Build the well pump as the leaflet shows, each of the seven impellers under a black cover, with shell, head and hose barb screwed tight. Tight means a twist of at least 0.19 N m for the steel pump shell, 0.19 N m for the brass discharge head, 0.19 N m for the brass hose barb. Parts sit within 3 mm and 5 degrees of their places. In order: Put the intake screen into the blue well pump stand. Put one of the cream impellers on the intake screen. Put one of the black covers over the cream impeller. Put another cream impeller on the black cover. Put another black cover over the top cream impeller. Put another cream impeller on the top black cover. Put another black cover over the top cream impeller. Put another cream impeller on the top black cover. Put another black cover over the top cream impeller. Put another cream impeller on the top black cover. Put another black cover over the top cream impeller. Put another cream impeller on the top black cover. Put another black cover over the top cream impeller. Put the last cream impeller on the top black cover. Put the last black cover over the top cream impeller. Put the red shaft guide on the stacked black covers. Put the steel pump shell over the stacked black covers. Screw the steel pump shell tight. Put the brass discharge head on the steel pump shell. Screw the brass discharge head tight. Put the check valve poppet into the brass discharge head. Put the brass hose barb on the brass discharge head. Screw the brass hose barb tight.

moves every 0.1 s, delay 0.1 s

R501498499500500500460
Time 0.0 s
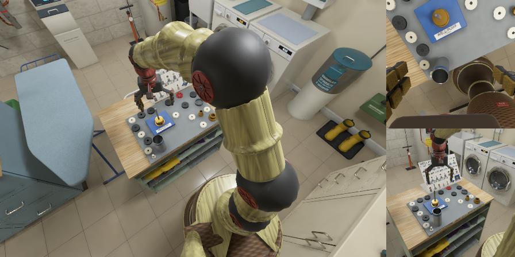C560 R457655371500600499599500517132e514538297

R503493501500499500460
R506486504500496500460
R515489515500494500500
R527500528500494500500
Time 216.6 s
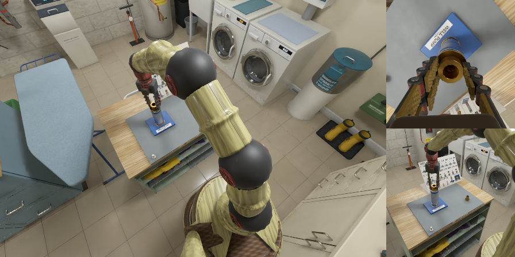C560 R445678392500600499402501521040e500559317

R501497499500555500500
R501497499500555500500
R501497499500556500500
R502497499500556500500
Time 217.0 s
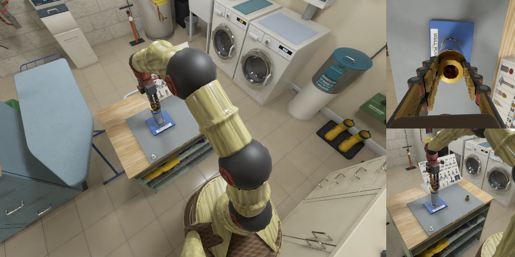C560 R445678392500600499446501584040e500559317

R502496499500555500500
R501496499500555500500
R501496499500556500500
R501496499500556500500
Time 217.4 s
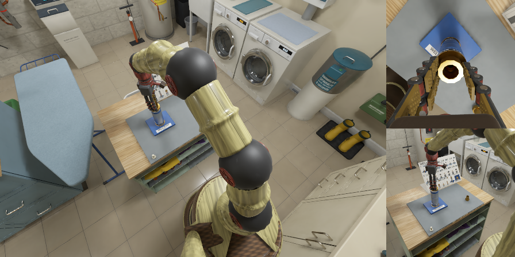C560 R446678392500600499522501597040e501558317

R501496499500556500500
R502496499500555500500
R502496499500555500500
R502496499500556500500
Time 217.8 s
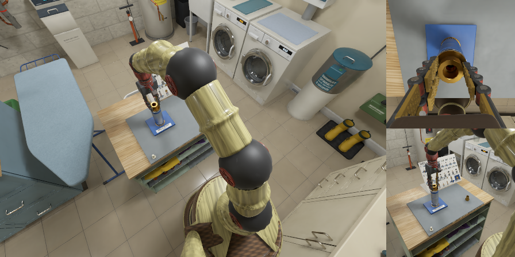C560 R446678392500600499580500560040e501558317

R501496499500556500500
R501496499500556500500
R501496499500555500500
R502496499500555500500
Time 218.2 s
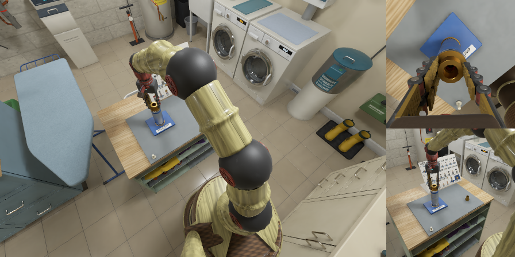C560 R446678392500600499596500474040e501558317

R502496499500556500500
R502496499500556500500
R501496499500556500500
R501496499500556500500
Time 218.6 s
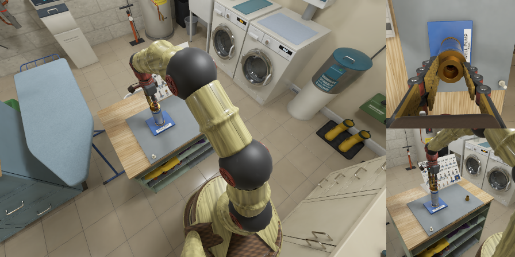C560 R446678392500600499548499412040e501558317

R501496499500555500500
R501496499500555500500
R501496499500556500500
R501496499500552500514
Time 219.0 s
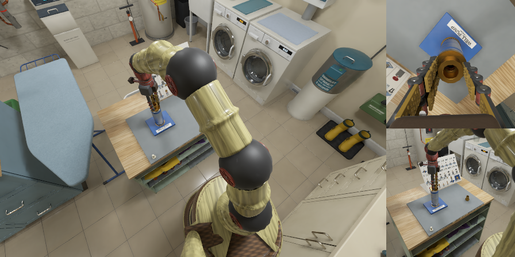C560 R446678392500600499480499402040e501558317

R502496499500533500500
R502495499500513500500
hold
hold
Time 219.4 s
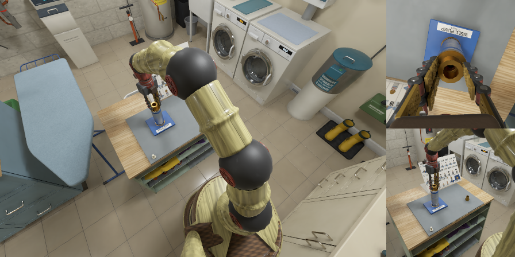C560 R446678392500600499435500424040e501558317

R502499499
R501501499
hold
hold
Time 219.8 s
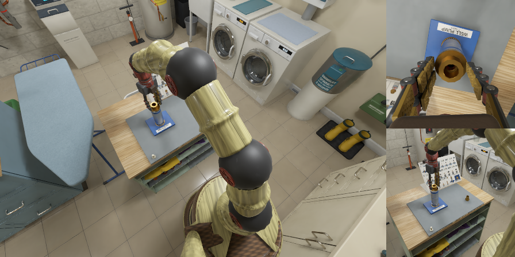C560 R445678392500600499435500424054e500558317

hold
hold
hold
R501499499500492500500
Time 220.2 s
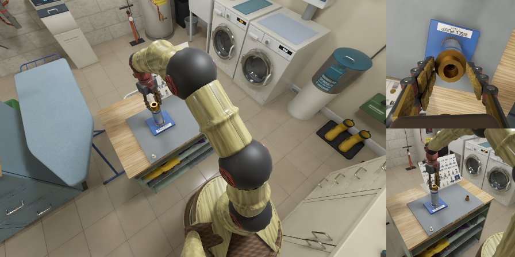C560 R445678392500600499436500424054e501558317

R501499499500482500500
R501499499500467500500
R502498499500453500500
R502498499500446500500
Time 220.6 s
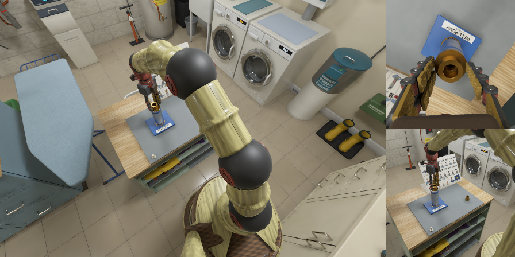C560 R445678392500600499465499406054e500559317

R501498499500445500500
R501498499500445500500
R501498499500444500500
R502498499500444500500
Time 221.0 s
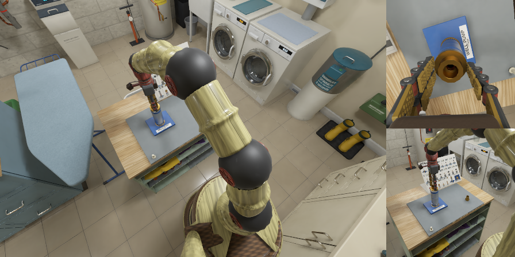C560 R445678392501600499543499410054e500559317

R502498499500445500500
R502498499500445500500
R501498499500445500500
R501498499500444500500
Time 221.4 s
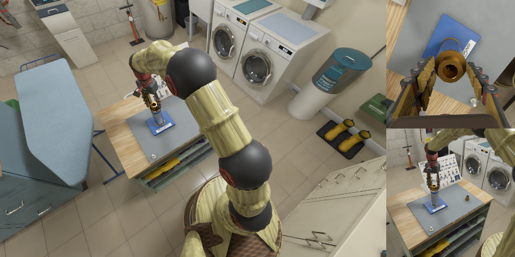C560 R446678392500600500595499468054e500558317

R501498500500444500500
R501498500500445500500
R501498499500445500500
R502498499500445500500
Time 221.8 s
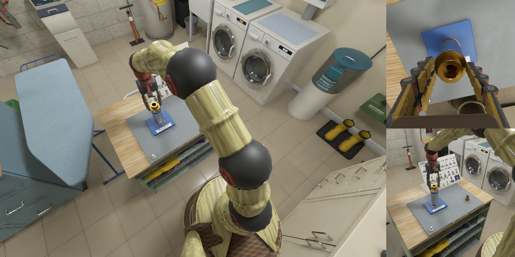C560 R445678393500600499589500546054e500559317

R502498499500444500500
R501498499500444500500
R501498499500445500500
R501498499500445500500
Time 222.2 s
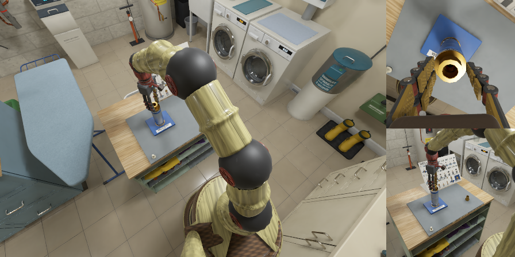C560 R445678392500600499528501596054e500559318

R501498499500445500500
R501498499500444500500
R501498499500444500500
R502498499500445500500
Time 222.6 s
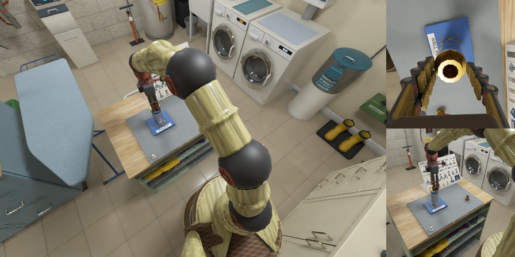C560 R445678392501600499450501587054e500559318

R502498499500445501500
R502498499500445501500
R501498499500444500500
R501498499501444500500
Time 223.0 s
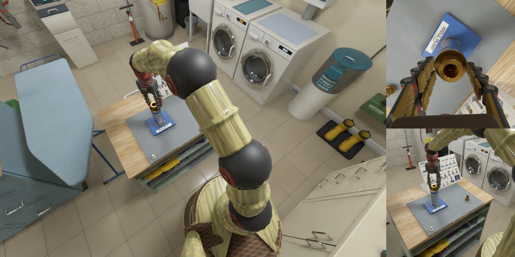C560 R446678392500600499406501535054e501559318

R501498499500448500500
R501498499500467500500
hold
hold
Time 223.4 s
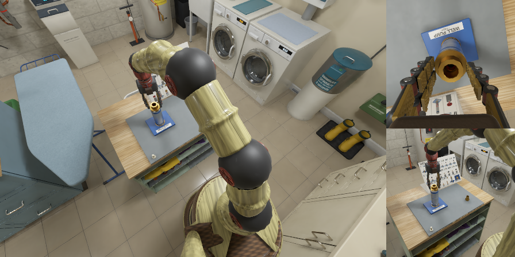C560 R445678392501600499406500466054e500559318

R502498499500500501476
hold
hold
hold
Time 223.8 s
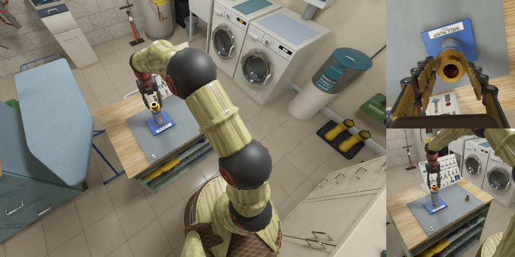C560 R446678392500600499406500466054e501559318

hold
hold
hold
hold
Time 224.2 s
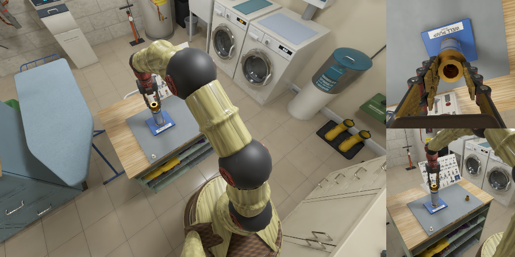C560 R445678392500600499406500466040e501559318

hold
hold
hold
hold
